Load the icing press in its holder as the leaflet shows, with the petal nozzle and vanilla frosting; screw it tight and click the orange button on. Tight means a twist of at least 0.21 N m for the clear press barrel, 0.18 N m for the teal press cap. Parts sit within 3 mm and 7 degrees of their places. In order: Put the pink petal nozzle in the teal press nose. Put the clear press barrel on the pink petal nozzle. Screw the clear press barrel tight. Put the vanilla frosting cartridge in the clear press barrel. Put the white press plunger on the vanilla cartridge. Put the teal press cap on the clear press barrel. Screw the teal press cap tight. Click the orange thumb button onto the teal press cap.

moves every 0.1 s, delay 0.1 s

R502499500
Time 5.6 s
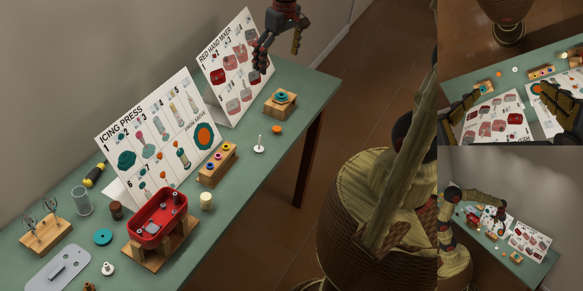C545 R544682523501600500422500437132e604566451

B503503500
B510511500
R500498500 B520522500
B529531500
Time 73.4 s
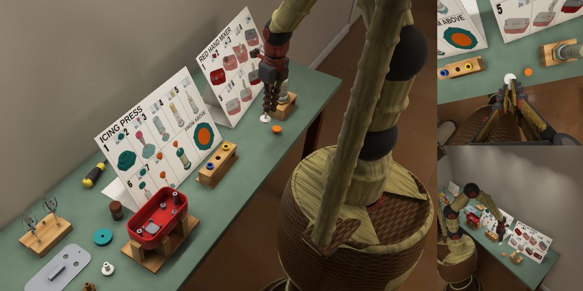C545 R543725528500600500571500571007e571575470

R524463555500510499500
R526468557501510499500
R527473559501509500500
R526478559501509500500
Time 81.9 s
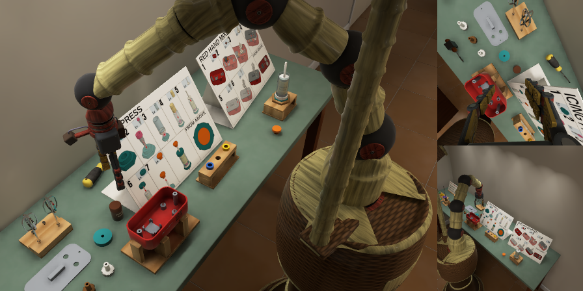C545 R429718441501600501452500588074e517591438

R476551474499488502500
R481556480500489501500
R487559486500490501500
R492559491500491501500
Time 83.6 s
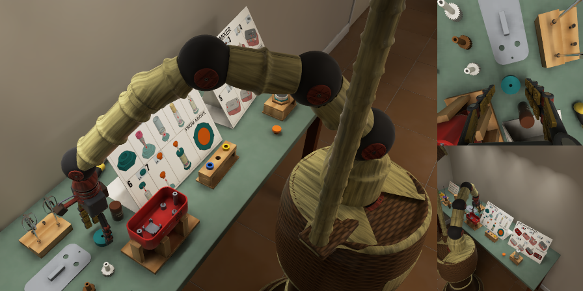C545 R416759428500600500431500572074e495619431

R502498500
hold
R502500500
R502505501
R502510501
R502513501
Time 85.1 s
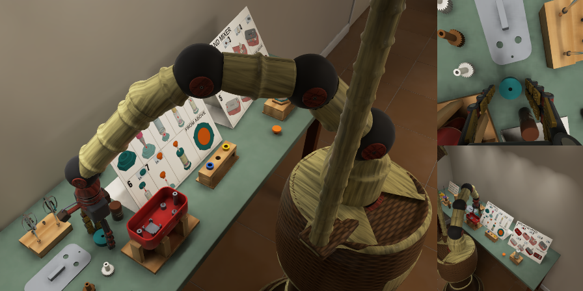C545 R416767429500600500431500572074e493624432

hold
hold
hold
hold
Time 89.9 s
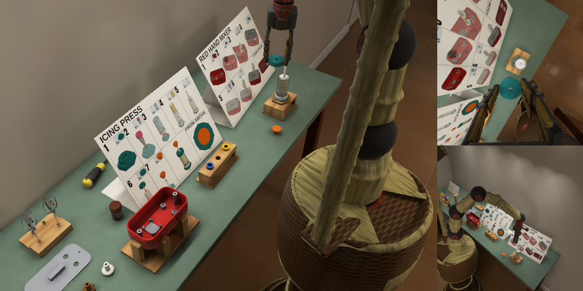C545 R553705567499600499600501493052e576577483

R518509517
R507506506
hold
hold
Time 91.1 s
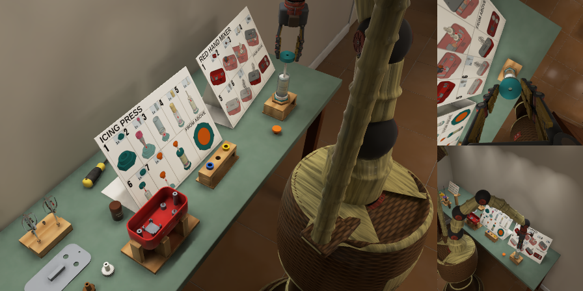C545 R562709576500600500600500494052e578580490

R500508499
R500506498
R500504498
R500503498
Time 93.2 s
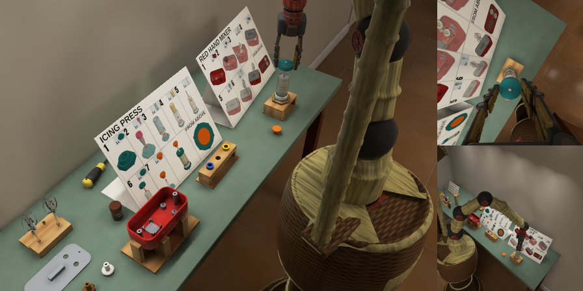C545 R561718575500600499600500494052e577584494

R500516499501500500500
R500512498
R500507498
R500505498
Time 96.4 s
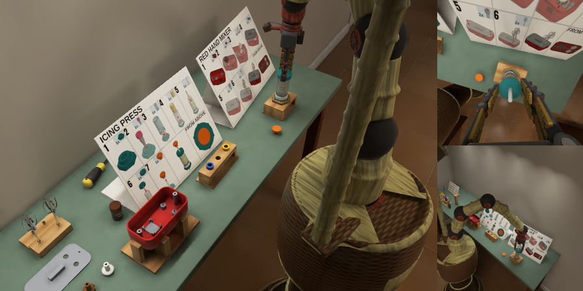C545 R561728575500600500535500594052e576588498

R500500498500561501500
R500500498500541500500
hold
hold
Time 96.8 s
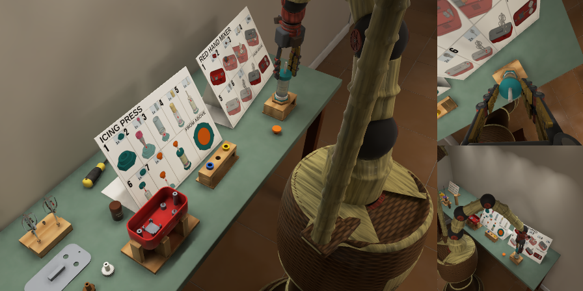C545 R561728575500600500591500543052e576588499

Re499499505
hold
hold
hold
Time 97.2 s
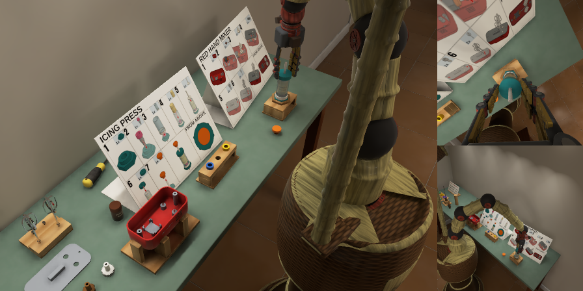C545 R561728575500600500592500540052e576588499

R500500497500500500510
hold
hold
hold
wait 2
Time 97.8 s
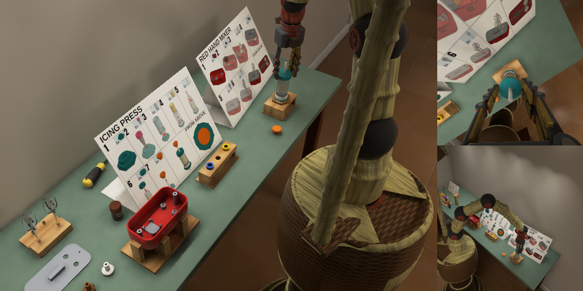C545 R561728575500600500592500540057e576588499

R500497499
hold
R500497499500487500500
R500498499500463500500
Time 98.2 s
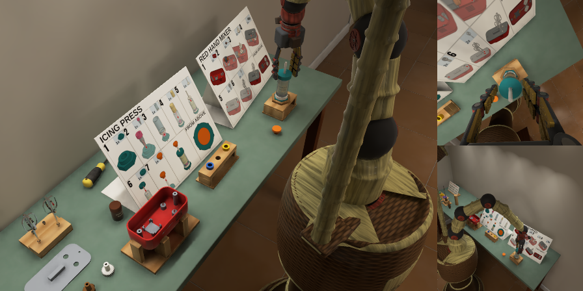C545 R561728575500600500591500541062e576588499

R500498499500444500500
R500498498500436500500
R500498498500435500500
R500498498501435500500
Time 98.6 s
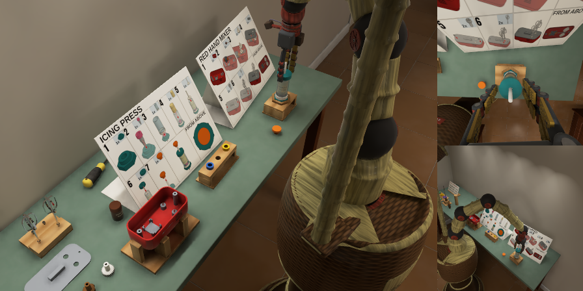C545 R561728575500600500539500592062e576588499

R500498498501436500500
R500498498500436500500
R500498499500435499500
R500498499500435499500
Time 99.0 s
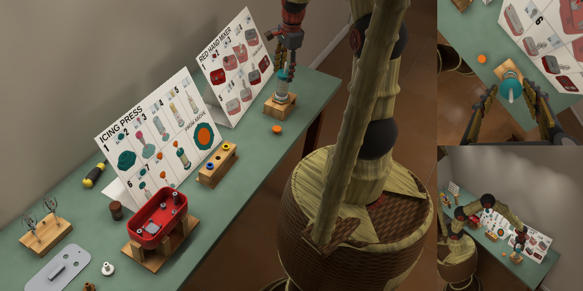C545 R561728575500600500453500588062e576587498

R500498499500435500500
R500498498500436500500
R500498499500436500500
R500498498501435499500
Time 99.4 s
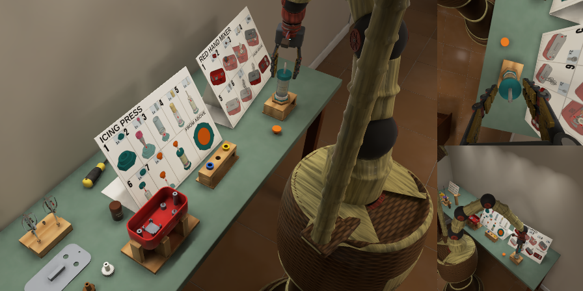C545 R561728575500600500402500519062e576588499

R500498499501435499500
R500498498500435500500
R500498499500449500484
R500498499500473500500
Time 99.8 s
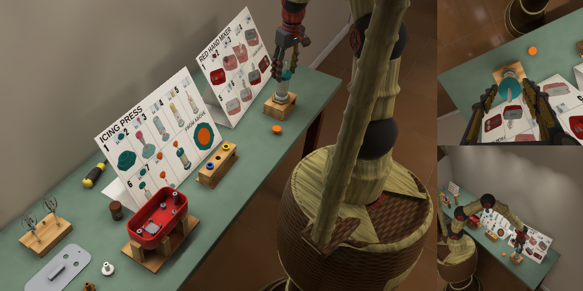C545 R561728575500600500424499435062e576588498

hold
hold
hold
hold
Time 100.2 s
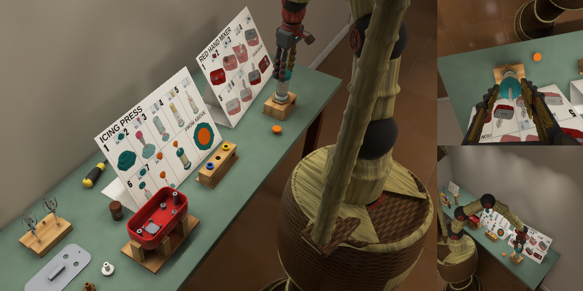C545 R561728575500600500433500426053e576588499

hold
R500498498500500500492
R500498498500513500500
R500499498500537500500
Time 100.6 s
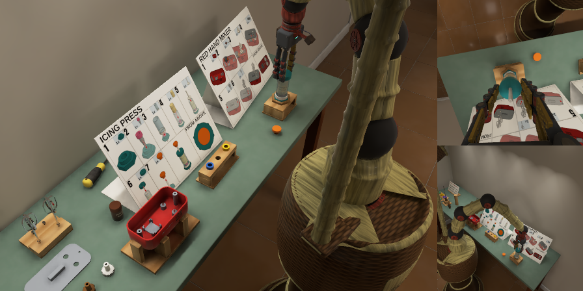C545 R561728575500600500433500426052e576588499

R500499498500556500500
R500499498500563500500
R500499498500564500500
R500500498500565500500
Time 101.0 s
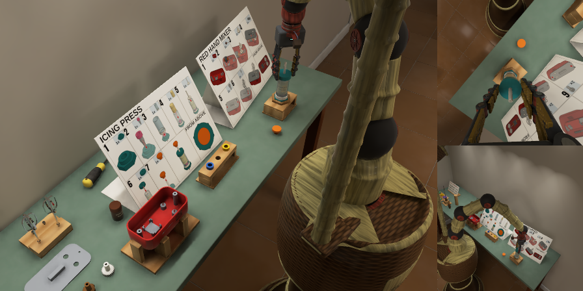C545 R561728575500600500400500492052e576588498

R500500498500565500500
R500500498500565501500
R500499498500565501500
R500499498499565500500
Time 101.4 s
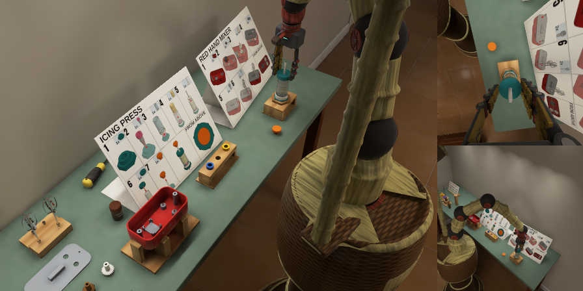C545 R561728575500600501431499573052e576588498

R500499498499565500500
R500499498500565500500
R500499497500565501500
R500499498500564501500
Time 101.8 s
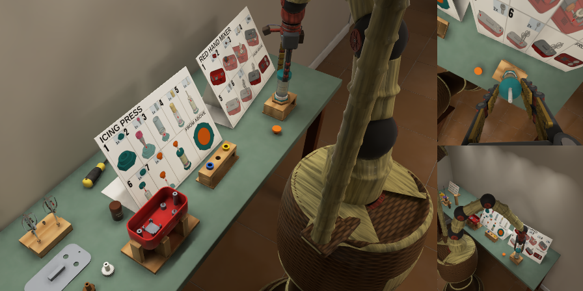C545 R561728575500600501514499599052e576588498

R500499498499564501500
R500499498499565501500
R500499498499552500500
R499499498500528500500
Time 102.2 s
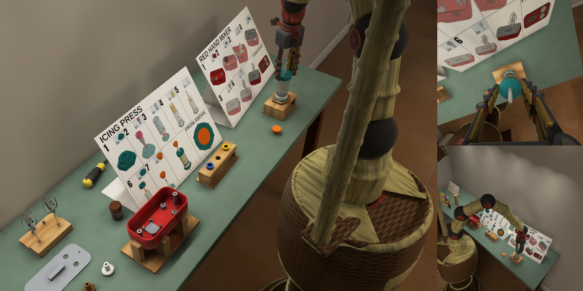C545 R561728575500600500585500552052e576588498

hold
R500499498
hold
R500499498500500501510
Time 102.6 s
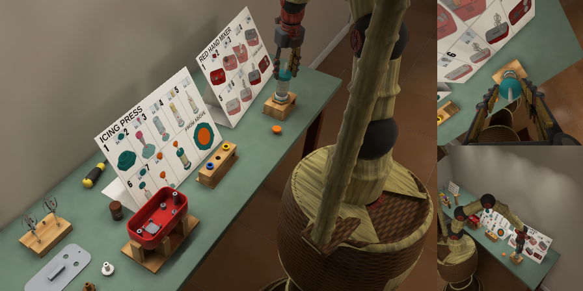C545 R561728575501600500592499540052e576588499

hold
hold
Re497501508
hold
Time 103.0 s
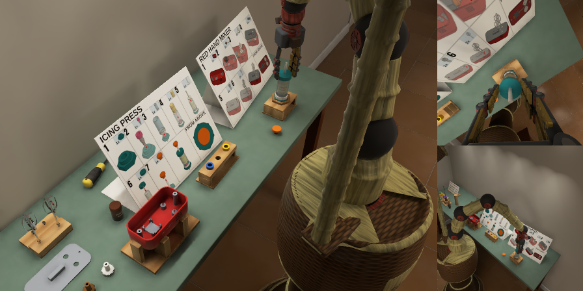C545 R561728575500600500592499540053e576588498

hold
R500498499500496500500
R500498499500476500500
R500498499500455500500
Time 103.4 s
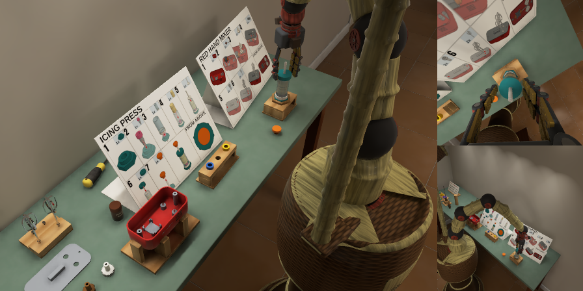C545 R561728575500600500590500543063e576588499

R500498499500442500500
R500498498500439500500
R500498498500439500500
R500497498501439500500
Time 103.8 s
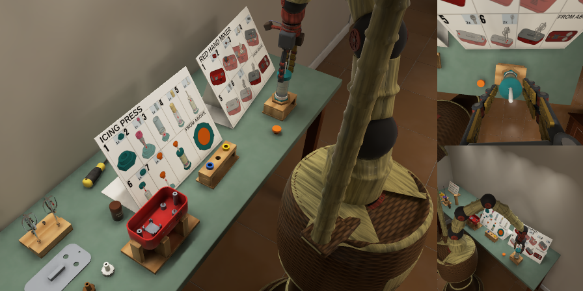C545 R561728575500600500533500594062e576588499

R500498498501439500500
R500498498500438499500
R500498499500439499500
R500497499500439500500
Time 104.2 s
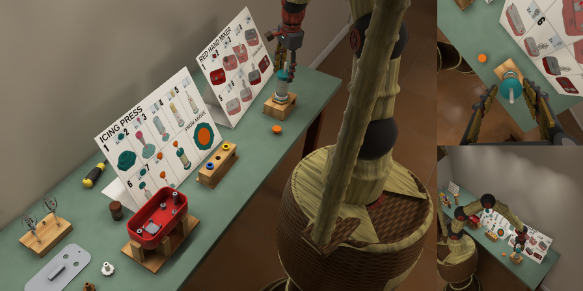C545 R561728575500600500451500587062e576588499

R500498499500439500500
R500498498500439500500
R500498498501439500500
R500498498501439500500
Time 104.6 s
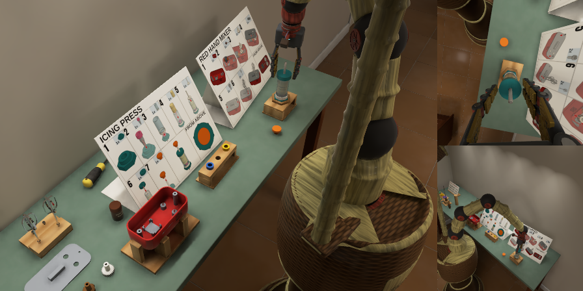C545 R561728575500600500402500521062e576588499

R500498499500439499500
R500498499500439499500
R500498499500438499500
R500498498501439500500
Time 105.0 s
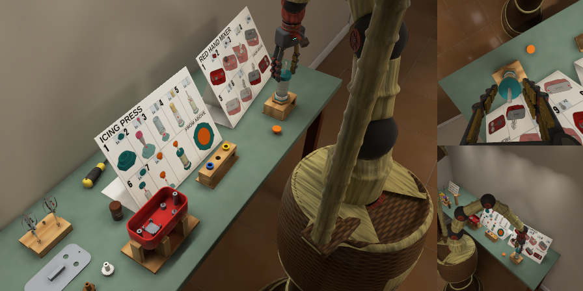C545 R561728575500600500419500441062e576588499

R500498498500439500500
R500498498500443500480
R500498499500462500500
R500498499501484500500
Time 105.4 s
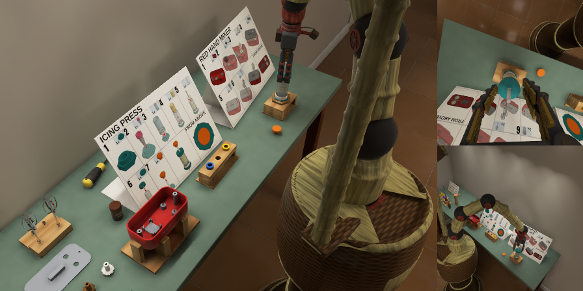C545 R561728575500600499487499401062e576588499

R500498499
hold
hold
hold
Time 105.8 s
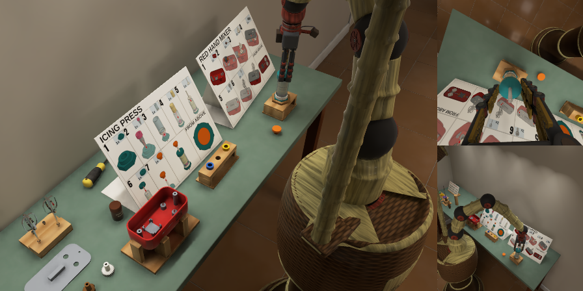C545 R561728575500600500493500400053e576588499

hold
R500498498500504500500
R500499498500523500500
R500499498500544500500
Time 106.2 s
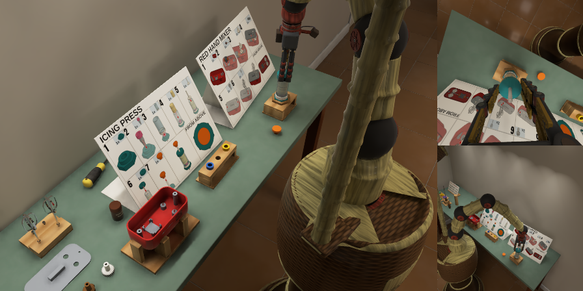C545 R561728575500600500489500401052e576588498

R500499498499557500500
R500499498499559501500
R500500498500560501500
R500500498500560500500
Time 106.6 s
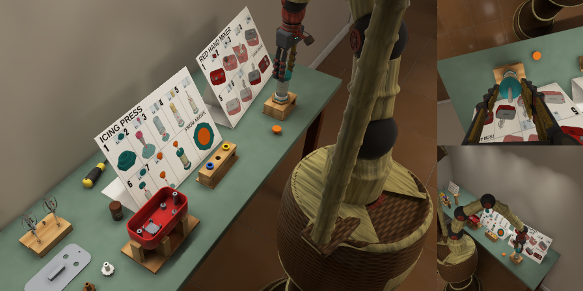C545 R561728575500600500423500436052e576588499

R500500498500560500500
R500500498500560501500
R500500498500560501500
R500500498500560501500
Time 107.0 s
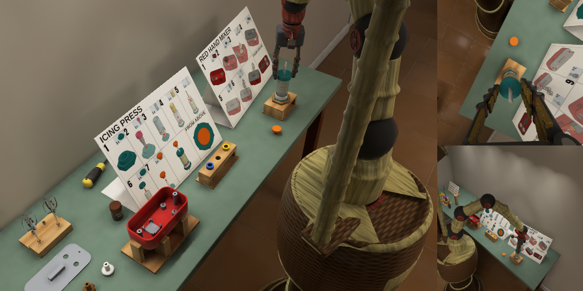C545 R561728575500600500401500514052e576588499

R499500498500559500500
R499500498500559500500
R500500498500560501500
R500500498500560501500
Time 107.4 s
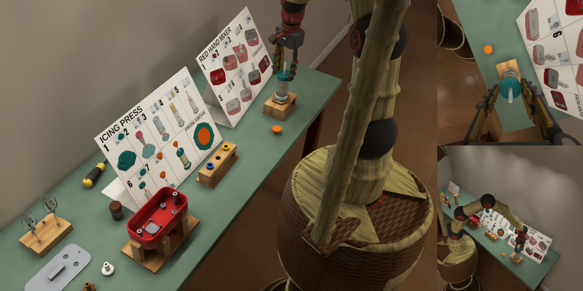C545 R561728575501600500442500582052e576588499

R500500498500560501500
R500500498500558500500
R500500498500552500500
R500499498500545501500
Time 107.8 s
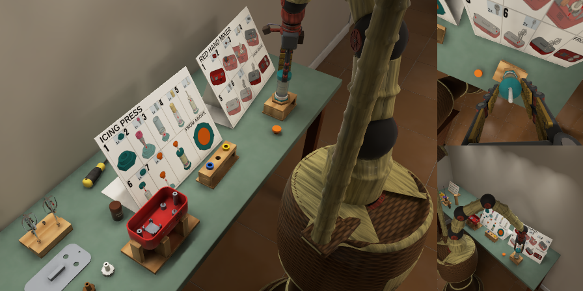C545 R561728575500600500519500598052e576588499

R500499498500536501500
R500499498500527500500
R500499498500516500500
hold
